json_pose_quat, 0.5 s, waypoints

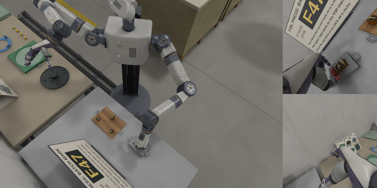R 413 -425 427, 74 -3 -67, 3 -100 9, 96, tips 15 -12 123, 21 106 124, 4 106 125, -13 107 122, -28 104 102. L 680 156 51, 17 23 -96, -80 59 0, 32, tips 15 -15 125, 15 -79 126, 7 -44 70, -9 -39 62, -22 -40 56. Base. Camera 1008 122 1251, -50 0 -86, -9 100 5
{"right": {"position": [0.413, -0.425, 0.427], "rotation": [0.033, 0.913, 0.033, 0.405], "gripper": 0.096, "thumb": [0.015, -0.012, 0.123], "index": [0.021, 0.106, 0.124], "middle": [0.004, 0.106, 0.125], "ring": [-0.013, 0.107, 0.122], "little": [-0.028, 0.104, 0.102]}, "left": {"position": [0.680, 0.156, 0.051], "rotation": [0.127, -0.446, 0.884, 0.066], "gripper": 0.032, "thumb": [0.015, -0.015, 0.125], "index": [0.015, -0.079, 0.126], "middle": [0.007, -0.044, 0.070], "ring": [-0.009, -0.039, 0.062], "little": [-0.022, -0.040, 0.056]}, "base": [0.000, 0.000, 0.000]}

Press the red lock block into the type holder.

{"right": {"position": [0.412, -0.425, 0.427]}, "left": {"position": [0.613, 0.163, 0.119], "rotation": [0.173, -0.442, 0.876, 0.088], "thumb": [0.015, -0.014, 0.125], "index": [0.015, -0.080, 0.126], "middle": [0.006, -0.044, 0.074], "ring": [-0.009, -0.040, 0.065], "little": [-0.022, -0.040, 0.058]}}
